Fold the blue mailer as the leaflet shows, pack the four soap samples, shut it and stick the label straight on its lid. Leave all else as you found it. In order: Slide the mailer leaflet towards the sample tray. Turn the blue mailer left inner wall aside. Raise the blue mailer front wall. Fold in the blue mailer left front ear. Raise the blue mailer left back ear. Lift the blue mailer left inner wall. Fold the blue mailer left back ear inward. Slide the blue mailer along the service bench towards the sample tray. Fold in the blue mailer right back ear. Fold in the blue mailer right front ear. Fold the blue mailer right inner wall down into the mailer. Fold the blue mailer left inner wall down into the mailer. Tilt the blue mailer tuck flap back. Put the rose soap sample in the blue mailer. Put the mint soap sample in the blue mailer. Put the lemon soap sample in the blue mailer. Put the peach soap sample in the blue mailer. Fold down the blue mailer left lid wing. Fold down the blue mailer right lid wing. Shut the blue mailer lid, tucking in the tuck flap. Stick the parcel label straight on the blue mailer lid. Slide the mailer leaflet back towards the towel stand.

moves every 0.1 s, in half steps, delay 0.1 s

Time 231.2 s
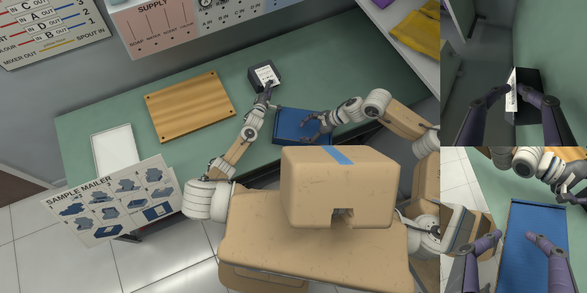C568 R572761370443582505507499600039t500471646i500528646e648697326 L546773434539518590510597476007t500511646i500488647e489749323

Lt500496500i500506500
Lt500496498i500508497
Lt500490495i500517491
Lt500483491i500525485
Lt500483491
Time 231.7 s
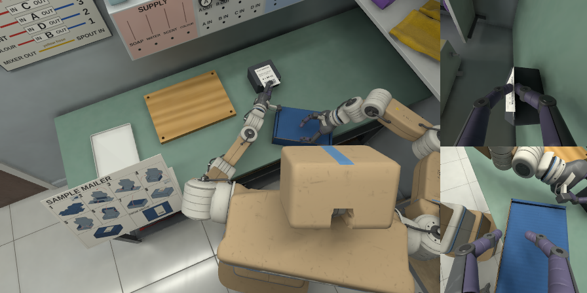C568 R572761370443582505507499600039t500471646i500528646e648697326 L546773434539518590510597476000t500507646i500493647e489749323

Lt500483491i500525486
R502496500
R520494512504502500500 L500498492
R540494526510504498500 L502498486
R550492534512506498500 L506498478
